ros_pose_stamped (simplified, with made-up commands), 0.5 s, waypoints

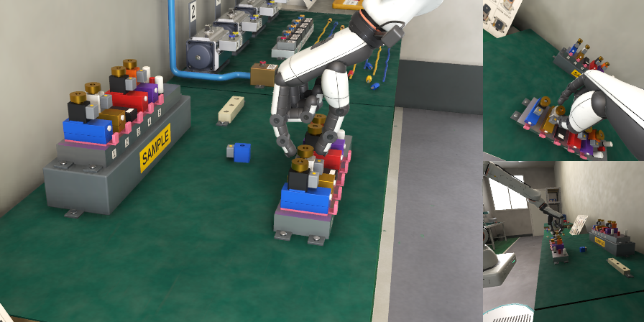R 501 223 120, -1 1 -100, 100 2 -1, 13, tips 12 43 177, 31 90 178, 9 63 100, -14 58 88, -31 57 79. Base. Camera 350 1157 517, 24 -88 -41, -96 -27 2
pose: {position: {x: 0.5009, y: 0.2233, z: 0.1201}, orientation: {x: -0.699, y: -0.715, z: -0.003, w: 0.007}}
gripper: {position: 0.0126}
thumb: {thumb_x: 0.0120, thumb_y: 0.0428, thumb_z: 0.1767}
index: {index_x: 0.0310, index_y: 0.0903, index_z: 0.1783}
middle: {middle_x: 0.0095, middle_y: 0.0632, middle_z: 0.0995}
ring: {ring_x: -0.0135, ring_y: 0.0580, ring_z: 0.0880}
little: {little_x: -0.0305, little_y: 0.0572, little_z: 0.0790}
base: {forward: 0.0000, left: 0.0000, turn_left: 0.000}

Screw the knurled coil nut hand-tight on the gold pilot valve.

pose: {position: {x: 0.5010, y: 0.2232, z: 0.1201}, orientation: {x: -0.699, y: -0.715, z: -0.003, w: 0.007}}
gripper: {position: 0.0004}
thumb: {thumb_x: 0.0148, thumb_y: 0.0617, thumb_z: 0.1752}
index: {index_x: 0.0329, index_y: 0.0700, index_z: 0.1749}
middle: {middle_x: 0.0095, middle_y: 0.0631, middle_z: 0.0995}
ring: {ring_x: -0.0136, ring_y: 0.0581, ring_z: 0.0881}
little: {little_x: -0.0300, little_y: 0.0577, little_z: 0.0785}
base: {forward: 0.0002, left: 0.0000, turn_left: 0.000}
